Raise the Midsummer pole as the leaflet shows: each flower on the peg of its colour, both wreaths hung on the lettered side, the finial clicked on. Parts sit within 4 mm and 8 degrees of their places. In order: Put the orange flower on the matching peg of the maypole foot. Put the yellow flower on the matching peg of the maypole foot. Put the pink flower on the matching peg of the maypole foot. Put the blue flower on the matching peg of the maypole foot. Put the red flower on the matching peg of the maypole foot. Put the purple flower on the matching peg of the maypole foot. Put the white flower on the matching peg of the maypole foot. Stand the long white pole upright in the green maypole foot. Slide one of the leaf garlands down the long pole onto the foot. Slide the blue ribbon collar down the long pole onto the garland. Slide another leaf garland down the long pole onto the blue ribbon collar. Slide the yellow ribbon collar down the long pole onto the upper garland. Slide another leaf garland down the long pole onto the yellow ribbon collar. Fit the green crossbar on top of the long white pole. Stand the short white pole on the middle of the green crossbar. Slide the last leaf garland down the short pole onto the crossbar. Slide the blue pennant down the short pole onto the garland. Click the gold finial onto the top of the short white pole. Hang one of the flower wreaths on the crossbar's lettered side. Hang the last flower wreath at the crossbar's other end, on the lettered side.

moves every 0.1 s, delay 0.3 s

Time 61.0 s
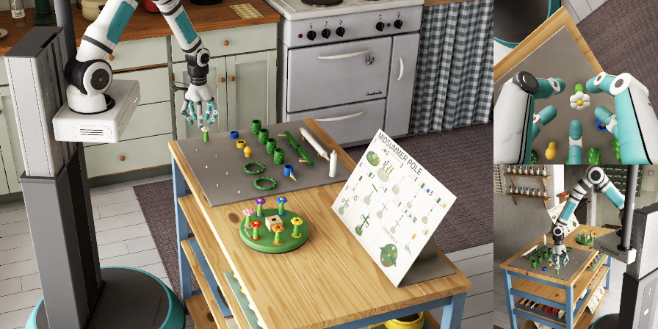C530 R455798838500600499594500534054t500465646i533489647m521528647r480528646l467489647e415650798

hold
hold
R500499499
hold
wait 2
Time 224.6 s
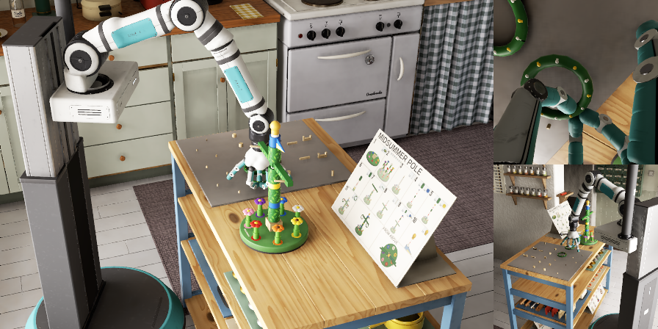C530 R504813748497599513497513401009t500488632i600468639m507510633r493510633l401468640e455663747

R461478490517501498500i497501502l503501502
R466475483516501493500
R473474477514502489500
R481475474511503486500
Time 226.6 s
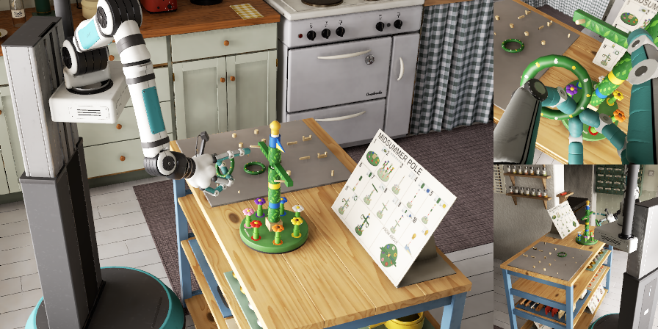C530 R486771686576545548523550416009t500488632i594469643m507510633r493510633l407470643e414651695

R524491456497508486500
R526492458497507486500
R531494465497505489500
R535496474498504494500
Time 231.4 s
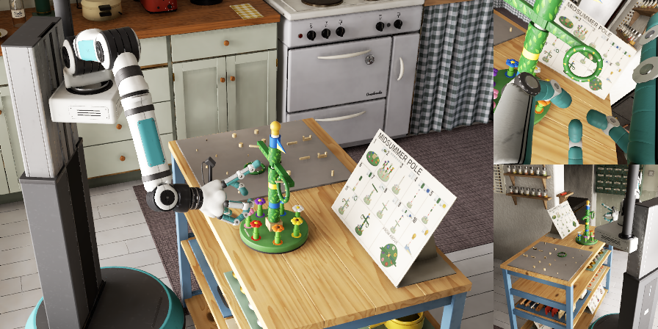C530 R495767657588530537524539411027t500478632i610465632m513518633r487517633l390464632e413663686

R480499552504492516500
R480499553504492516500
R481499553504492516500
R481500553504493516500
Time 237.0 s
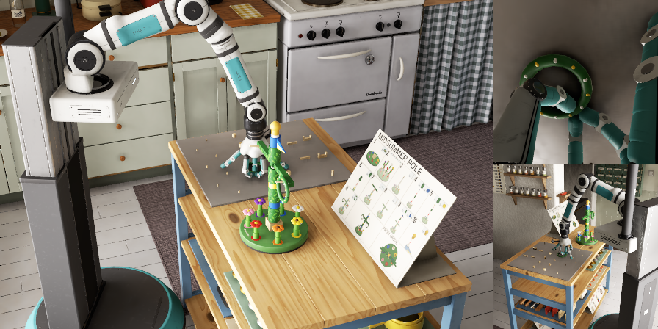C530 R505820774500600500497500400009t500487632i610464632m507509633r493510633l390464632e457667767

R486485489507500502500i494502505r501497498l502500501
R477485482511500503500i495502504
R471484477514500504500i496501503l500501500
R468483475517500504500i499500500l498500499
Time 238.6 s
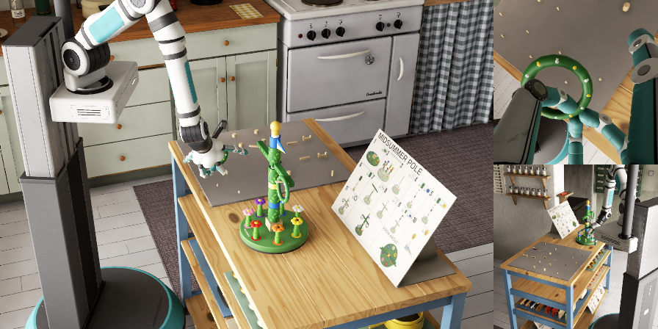C530 R472786734529577558507558419009t500488633i595469642m507510633r493510633l398467639e428642717

R501482474502506484500
R505485478500506483500
R508487481499506483500
R511488483498507484500
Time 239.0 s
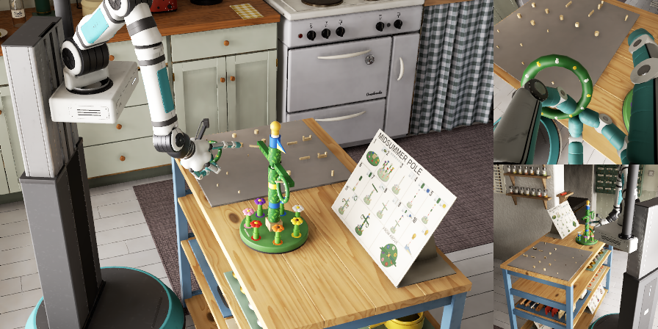C530 R471777721551563559516561422009t500488633i595470642m507510633r493510633l398467639e418641707

R513489484497507484500
R513490485496507484500
R514490485496508484500
R514490485496508484500
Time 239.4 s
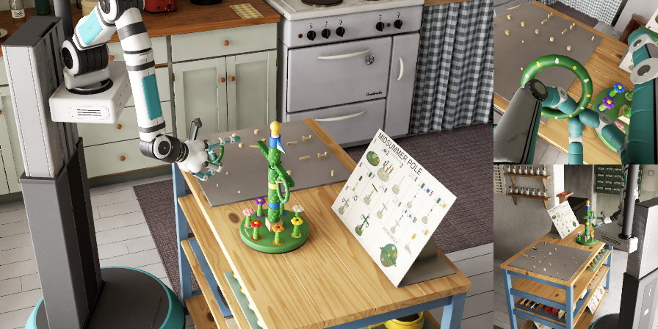C530 R476772712570550551522553418009t500488633i595470642m507510633r493510633l398467639e415643703

R515491485496508484500
R519491486496507484500
R526491489497507485500
R529492494498506489500i499500501m499496497r500496498
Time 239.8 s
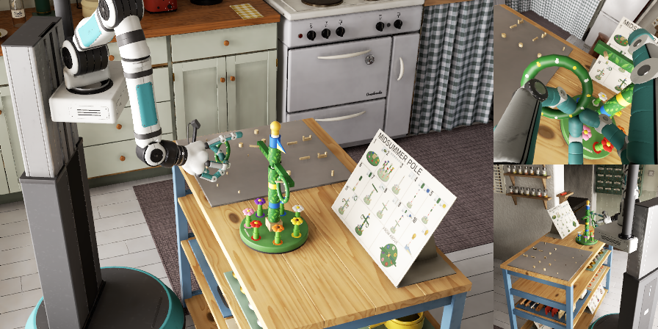C530 R483767705586534539524541412009t500488633i595470642m507510633r493510633l398467639e416647699

R526495499
R517498502
R507498502500500499500
hold
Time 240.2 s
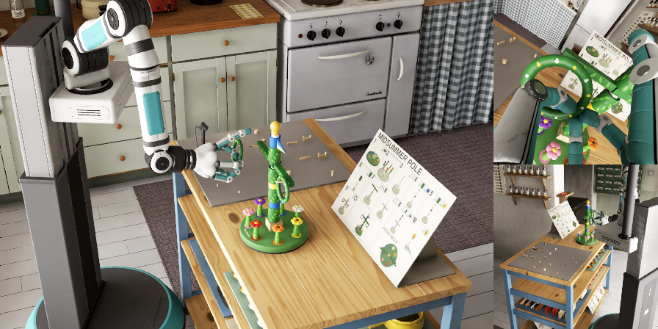C530 R496764701593521531523534409009t500488633i594469643m507510633r492510633l398467639e422652700

Ri501500499m500496498
hold
hold
Ri499500500
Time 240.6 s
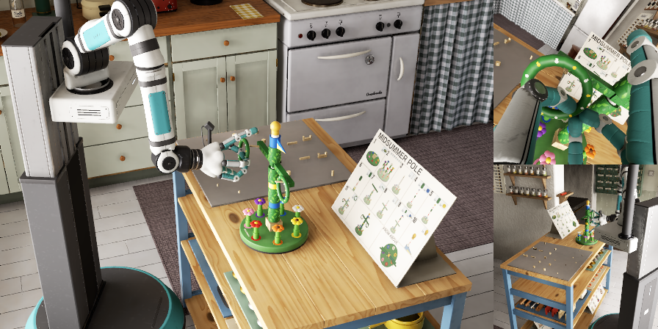C530 R498764701593521531523534409009t500488633i594470643m507510633r492510633l398467639e423652700

R499499502
hold
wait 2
R507502504500499500500
R515504506499497500500
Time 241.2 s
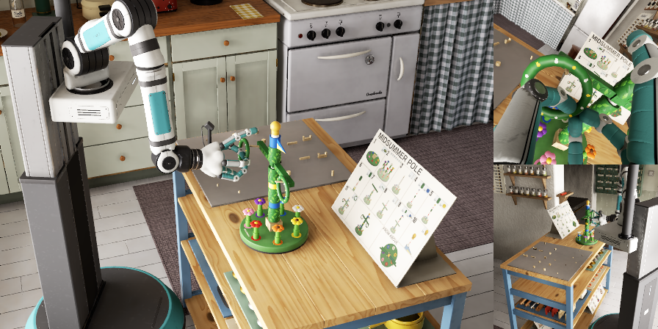C530 R498764701593521531523534409009t500488633i593470643m508510633r492510633l398467639e423652701

R517504507
R515504507
R512505506
R508505503
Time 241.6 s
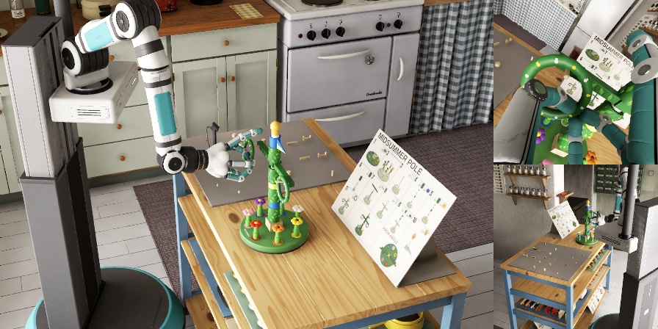C530 R503765703592521533525533409009t500488633i593470643m508510633r492510633l398467639e427654702

R503503502
hold
hold
R499499500
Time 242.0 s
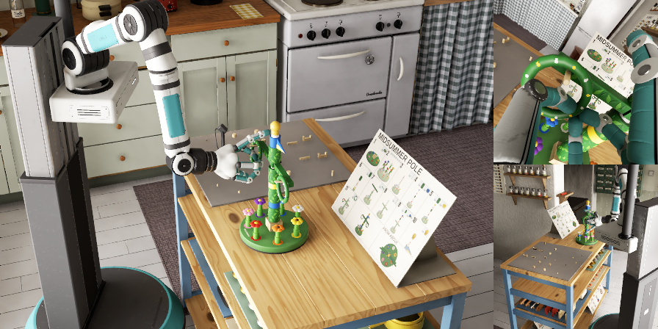C530 R507768705592521533526533409009t500488633i593470643m508510633r492510633l398467639e430657703

hold
Rt500503498m499498499r500498499
Rt500501500m500499500r500499500
R499500500t500499500m501500500r500501500
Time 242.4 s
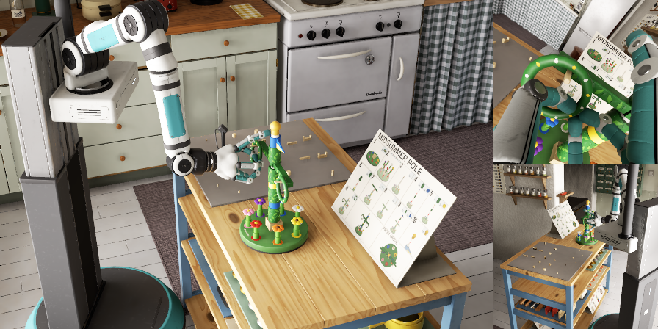C530 R507768705592521533525533409009t500488633i593470643m508510633r492510633l398467639e430657703

Rm501501500
Rt500499499r499501499
Rt500499500m501501500
Rt500496500m502503500r497503500
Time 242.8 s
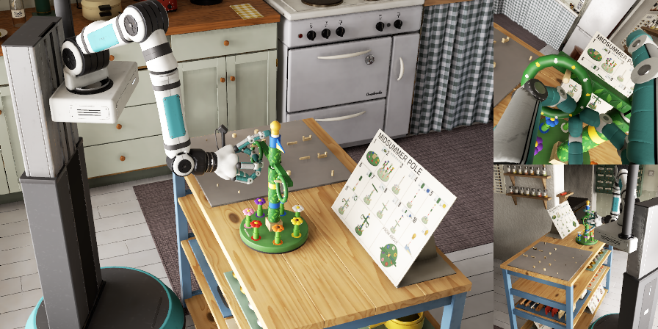C530 R507768705592521533525533409010t500486633i593470643m508510633r492511633l398467639e430657703

Rt500493500i507498496m504506499r496506500l496499497
R497499500t500491500i512496493m505508500r494508500l495498496
R490499497t500490500i513496492m506509500r494509500l492497493
R482498494t500492500i512496491m505507500l493497493
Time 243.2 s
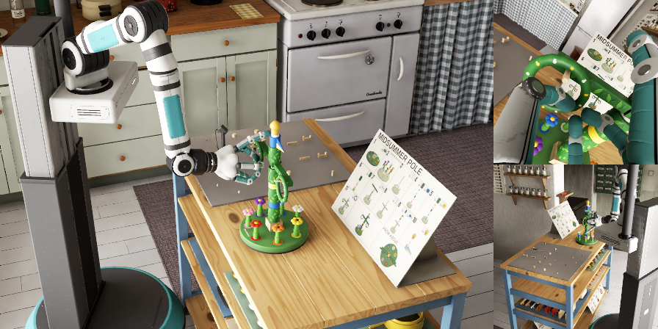C530 R507768705592521533525533409018t500483633i594469642m510513633r490513633l397467638e430657703

R477498493i508497493l494498494
R475497491i506498495l496499497
R472491487501502500500
R469484483500505500500l496499496
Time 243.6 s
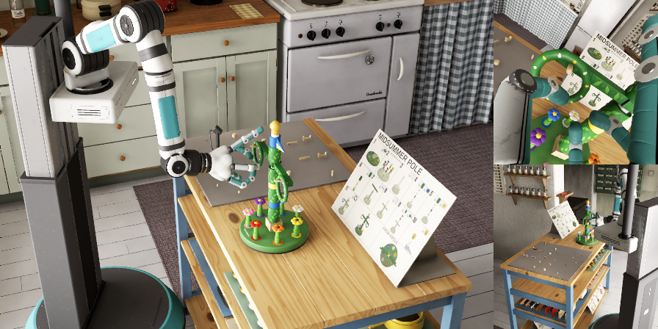C530 R501768702592521533525533409038t500472633i609465633m516522632r484522633l392465634e426656700

R466479480500507500500i501500499l497499497
R467478480500507500500
R475482484500506500500
R484488490500504500500
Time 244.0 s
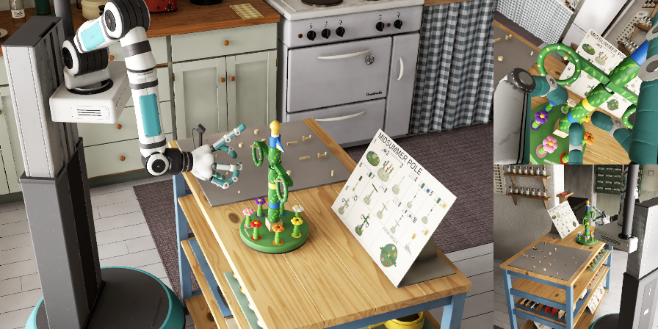C530 R487762695594521527519533408040t500472633i612463630m516522632r484522633l389464630e415649697

R492494495500502500500
R498498499
hold
hold
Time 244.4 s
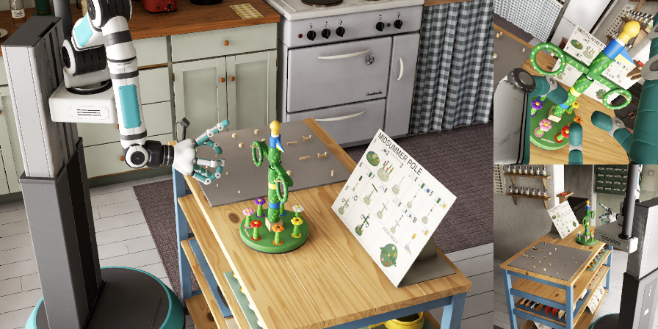C530 R479756690596521520513533407040t500472633i613463629m516522632r484522633l388464629e408644697

R506500494500499500500t500503500m499499500r501498500
R515501486t500505500m497496500r503496500
R524502476500498500500t500505500
R531503470500497499500t500504500m497496500r503497500
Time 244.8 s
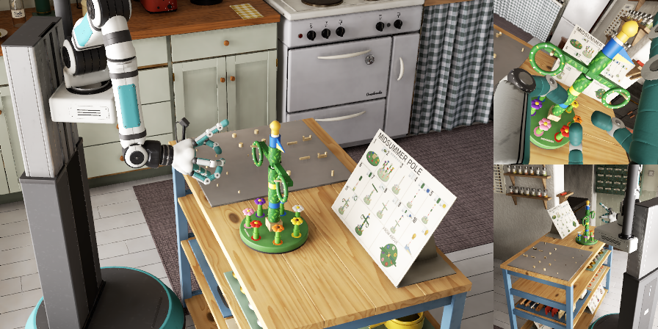C530 R480757689595521521513533407039t500472633i613463629m516522632r484522633l388464629e408645697

R534504467500496499500t500503498i498500501m498497498r502497498l501500501
R535504465500496500500t500501500i499500500m499499500r501499500l500500499
R535503465500497500500t500501499m499499499r501498499l501500500
R535502467500497500500t500504498i498501502m497496498r503496498l504501503
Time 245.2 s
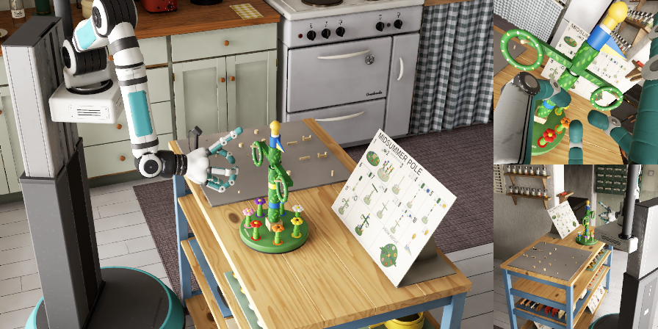C530 R493758676594520526518534408028t500478632i612464629m513518632r487518632l388464629e413652694

R535502477499498500500t500501500i501500499m500499500r500499500l499500499
R533501488499499500500t500499501i501500500m501501501r499501501l499500500
R526499499t500498502m501502502
R519498505i501500499l499499499
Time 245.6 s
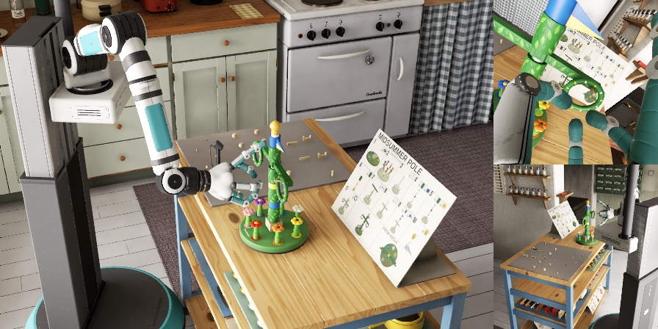C530 R509760662593521531523534409022t500481631i611464630m511515631r489515631l390464631e419663690

R511499506
R506499504
R503498502
R502499502
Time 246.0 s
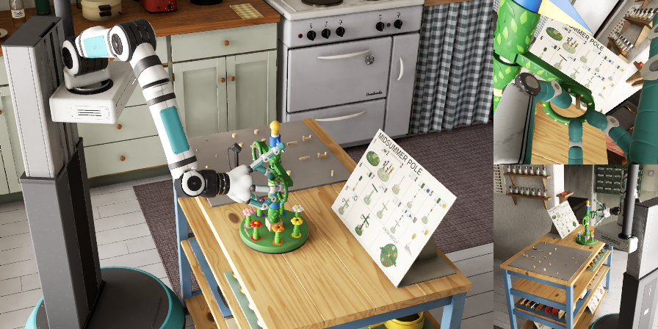C530 R518760662593521531523533409026t500479633i612464629m512517633r488517632l388463630e423666691

R502499502
R501499502
R500498502
hold
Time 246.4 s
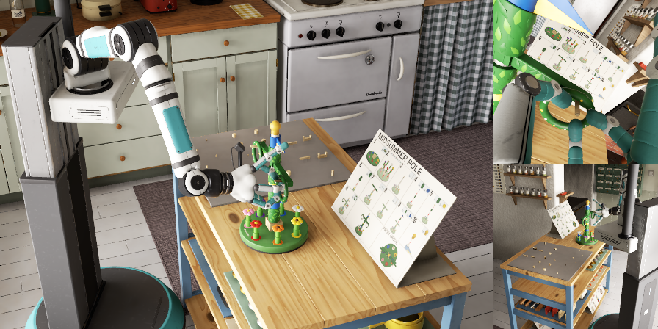C530 R520760662593521531523533409026t500479633i613464629m512517633r488517632l388463629e424666692

hold
hold
hold
hold
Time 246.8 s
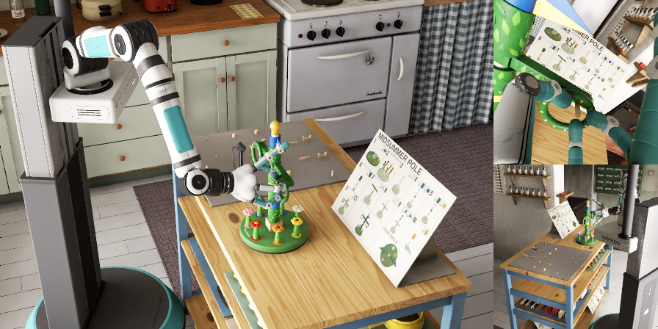C530 R520760662593521531523533408026t500479633i613464629m512517633r488517632l388463629e424666692

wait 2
R491498499t500497500m502503500r498503500
R483498496t500493500m504505500r496506500
R478498493t500494500
R475499494i500500501
R471498502
R467497512500501500500
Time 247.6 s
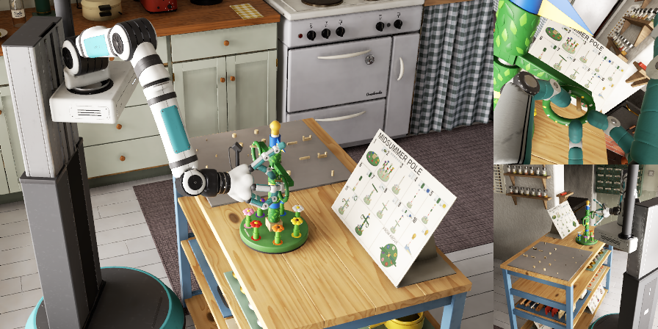C530 R516760661593521531523533408035t500474633i613464629m515520633r485520632l388463629e421665691

R466496524500503500500
R466495534500504500500
R466494538500503500500
R466494538500503500500
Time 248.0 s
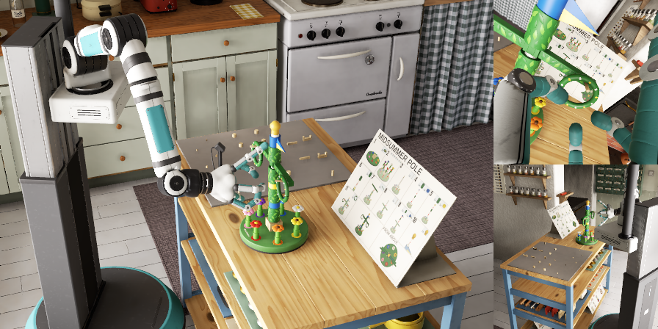C530 R502759663593521529521533408040t500472633i613464629m516522633r484523632l388463629e415658691

R467495536500503500500
R469495533500503500500
R476496526
R484497518500501500500
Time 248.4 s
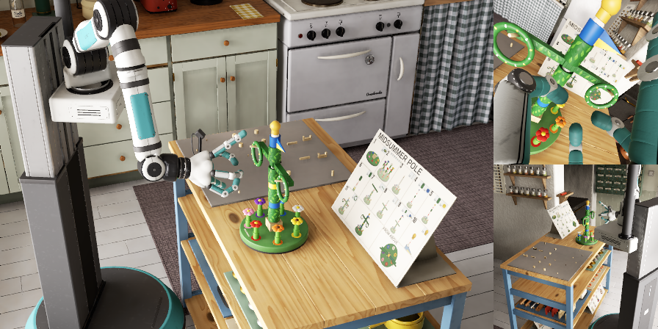C530 R488757680595521523515533407040t500472633i613464629m516522633r484523632l388463629e411647696

R492499509
hold
hold
hold
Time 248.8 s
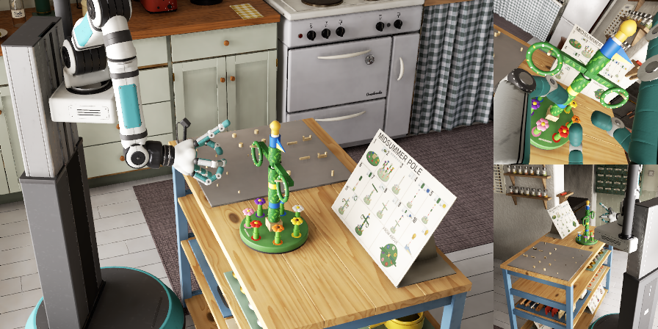C530 R479756690596521520512533406040t500472633i613464629m516522633r484523632l388463629e408644698

hold
hold
hold
hold
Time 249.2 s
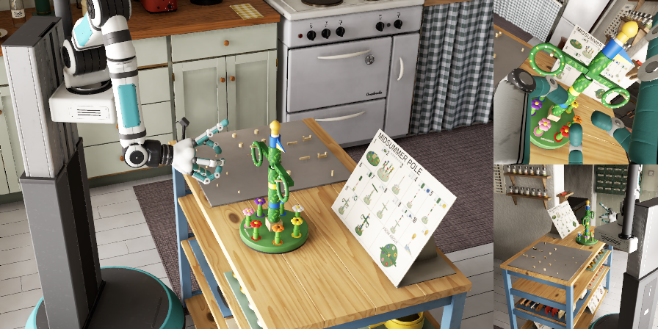C530 R479756690596521520512533406040t500472633i613464629m516522633r484523632l388463629e408644697

hold
hold
hold
hold
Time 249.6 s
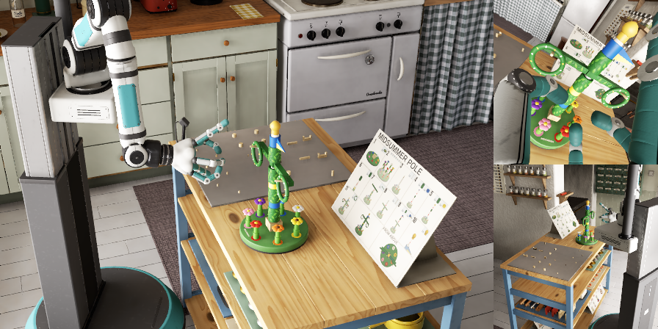C530 R479756690596521520513533406040t500472633i613464629m516522633r484523632l388463629e408644697

hold
hold
hold
hold
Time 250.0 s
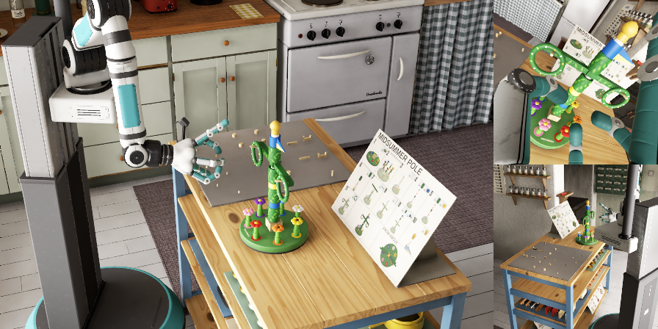C530 R479756690596521520513533406040t500472633i613464629m516522633r484523632l388463629e408644697

done
